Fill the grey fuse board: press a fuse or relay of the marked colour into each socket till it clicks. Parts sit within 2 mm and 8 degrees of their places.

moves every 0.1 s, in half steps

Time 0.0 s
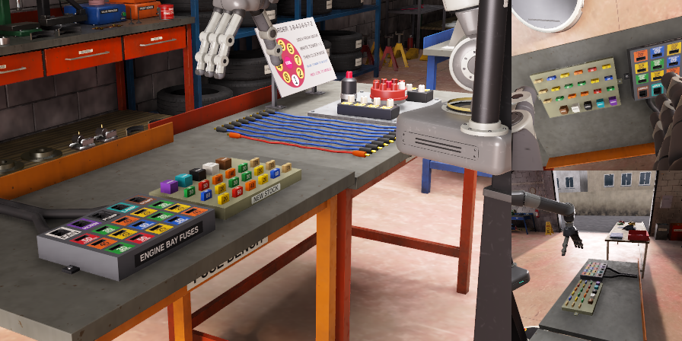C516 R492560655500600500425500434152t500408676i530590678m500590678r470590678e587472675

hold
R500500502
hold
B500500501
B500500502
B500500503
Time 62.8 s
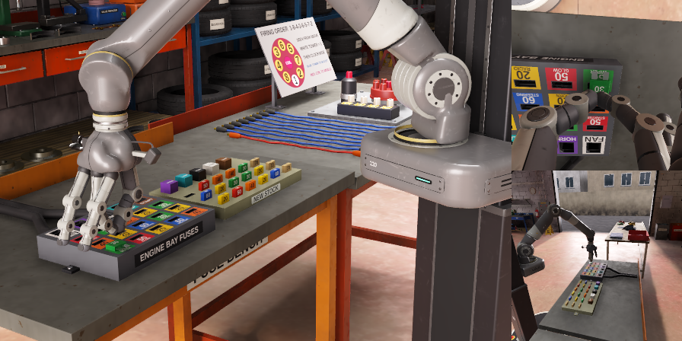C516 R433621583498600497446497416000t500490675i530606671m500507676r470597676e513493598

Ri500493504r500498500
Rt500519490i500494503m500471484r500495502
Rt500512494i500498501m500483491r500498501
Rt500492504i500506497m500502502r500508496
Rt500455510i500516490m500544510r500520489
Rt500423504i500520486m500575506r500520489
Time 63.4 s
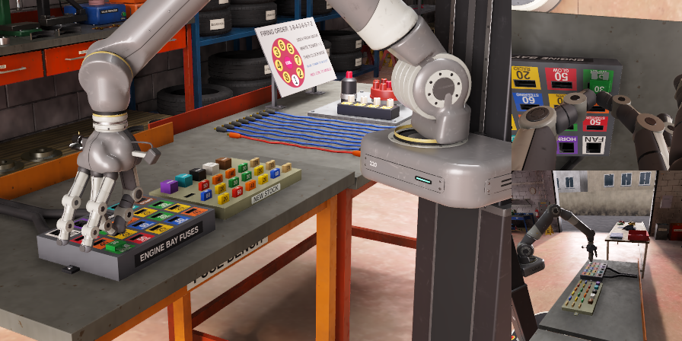C516 R433621583498600497446497416008t500482679i530606671m500513680r470601673e513493598

Rt500430500i500517487m500568502r500516490
Rt500450493i500512490m500543495r500515488
Rt500474491m500524492
Rt500486494
Rt500493496m500509496
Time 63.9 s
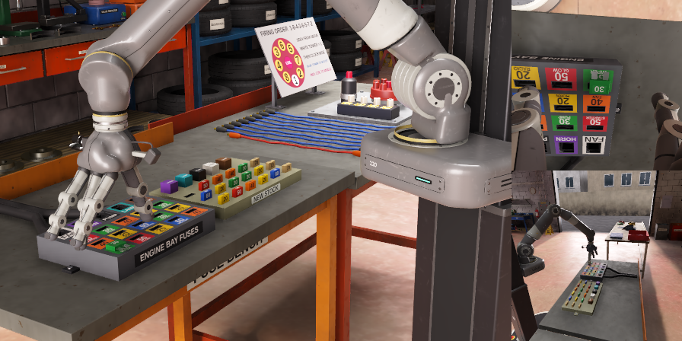C516 R433621583498600497446497416152t500409677i530624657m500588680r470623658e513493598

Rt500506498m500495498
R500498500t500511499m500488499
R500496500t500510499
R500494500500502500500t500510499m500490499
R500494500t500509500m500489500
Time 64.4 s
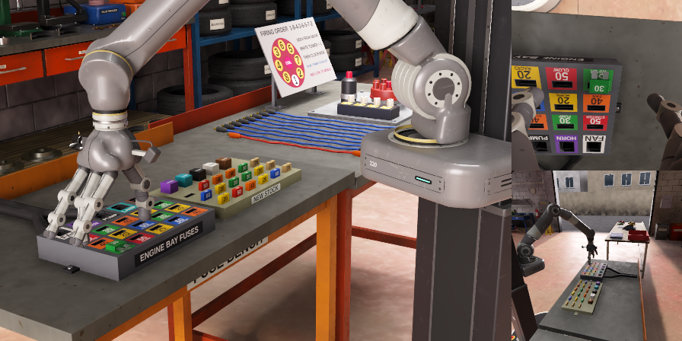C516 R433621583498600497445497416136t500419676i530624657m500578678r470624657e514493598

R500492500t500508500m500488500
R500490500502500498500t500507500m500488500
R500490498t500506500m500488500
R499492496502502500500t500507500m500488500
R499494496t500507500m500488500
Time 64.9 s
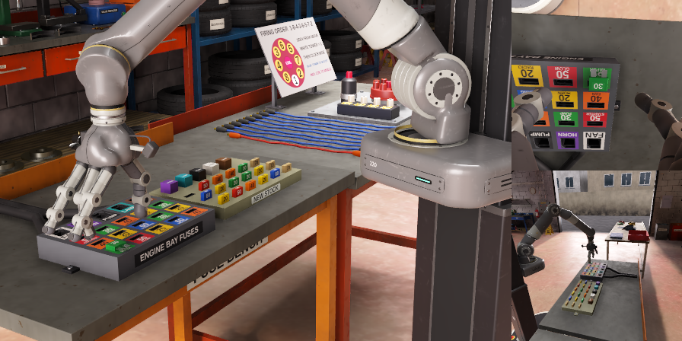C516 R433618583499600498444498417107t500429676i530624657m500560678r470624657e514493597

R499496496t500508500m500488500
R499502496t500509500m500488497
R499508496500502498500t500510500m500488492
R499510496t500510499m500488486
R500510498t500510500m500488485
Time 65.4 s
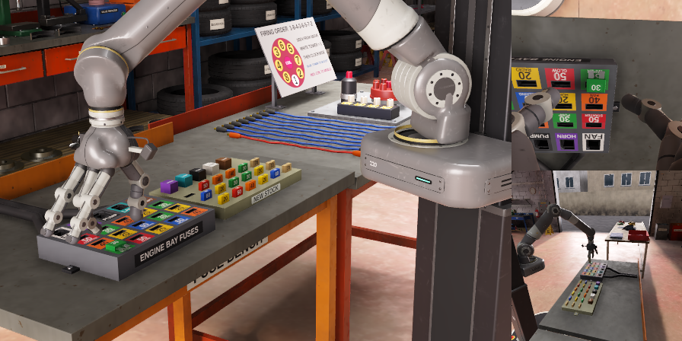C516 R433619581499600499443499418076t500441676i530624657m500540671r470624657e513494596

R500508500t500509500m500491490
R500508500502502500500t500510497m500497495
R500508498t500512490m500497498
R500508498t500512486
R500508500t500512485
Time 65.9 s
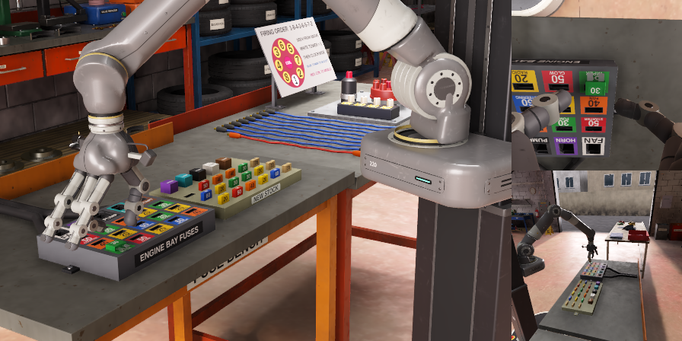C516 R433621581500600500443499418051t500457669i530624657m500532660r470624657e512495595

R500506500t500510493m500496499r500500501
R500504500502502500500t500509500i500496504m500484494r500497503
Rt500497502i500501500m500501500r500500501
Rt500498497
Rt500499496m500509503
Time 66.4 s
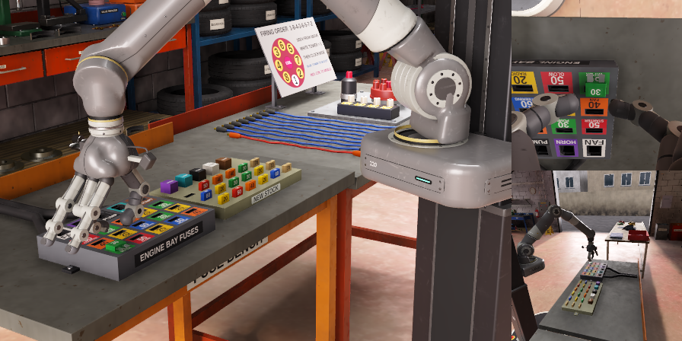C516 R433622581500600500442500419038t500465661i530624658m500527659r470624658e512495595

Rt500502497
Rt500506499i500499501m500488496r500497503
Rt500498501i500501498m500498500r500500499
Rt500500499i500502498m500502501
Rr500501499
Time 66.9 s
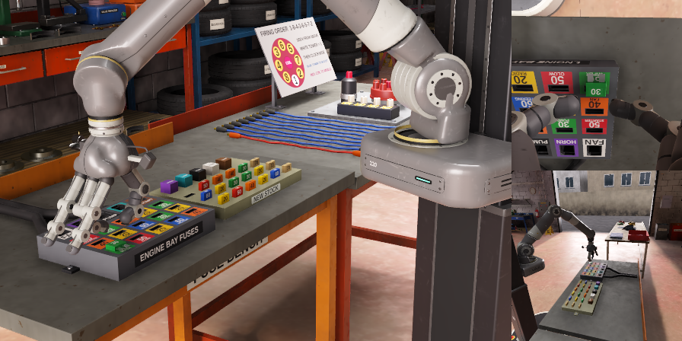C516 R433622581500600500442500419036t500467659i530621660m500526659r470622660e512495595

Rt500500499r500505496
Ri500504496r500505496
Rr500503497
hold
R500508500i500503497
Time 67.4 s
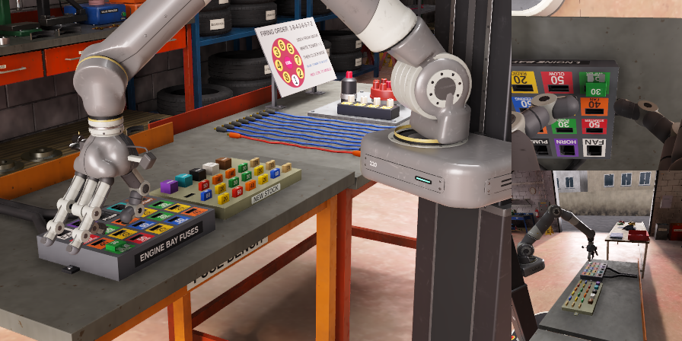C516 R433622581500600500442500419041t500466657i530622660m500531660r470623659e512495595

R500522500500498500500r500503497
R500534500500496500500
R500538498500496500500
R500532498i500503497
R500518500498498500500
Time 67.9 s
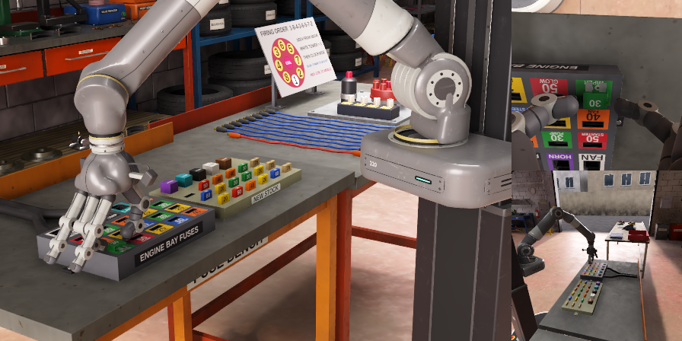C516 R433631581500600500444500417041t500466657i530621660m500531660r470622659e508499594

R500506500
R502502500500500500500i500503497
hold
R500500500
Ri500503497
